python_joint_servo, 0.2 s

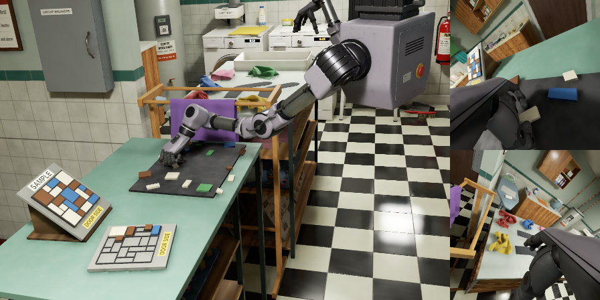R joints 65 23 87 23 -115 -1, 611 -426 402, 0 0 -100, 100 0 0, 96, tips 15 -12 123, 26 105 124, 5 106 125, -16 106 122, -40 102 103. L joints 44 2 43 -35 -75 75, 656 385 10, 0 1 -100, -33 -94 -1, 14, tips 15 -26 108, 23 -65 110, 5 -43 74, -11 -40 66, -27 -38 60. Torso joints 789. Base. Camera -705 1423 783, 66 -64 -39, -72 -70 -7
right.servo_j([1.140, 0.408, 1.514, 0.397, -2.011, -0.025])
right.gripper.move(0.096)
right.move_thumb(0.015, -0.012, 0.123)
right.move_index(0.026, 0.105, 0.124)
right.move_middle(0.005, 0.106, 0.125)
right.move_ring(-0.016, 0.106, 0.122)
right.move_little(-0.040, 0.102, 0.103)
left.servo_j([0.765, 0.028, 0.754, -0.607, -1.317, 1.312])
left.gripper.move(0.014)
left.move_thumb(0.015, -0.026, 0.108)
left.move_index(0.023, -0.065, 0.110)
left.move_middle(0.005, -0.043, 0.074)
left.move_ring(-0.011, -0.040, 0.066)
left.move_little(-0.027, -0.038, 0.060)
torso.move(0.789)
base.move(0.000, 0.000, 0.000)

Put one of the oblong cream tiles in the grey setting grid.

left.servo_j([0.764, 0.028, 0.754, -0.607, -1.315, 1.314])
left.gripper.move(0.010)
left.move_thumb(0.015, -0.028, 0.108)
left.move_index(0.022, -0.060, 0.110)
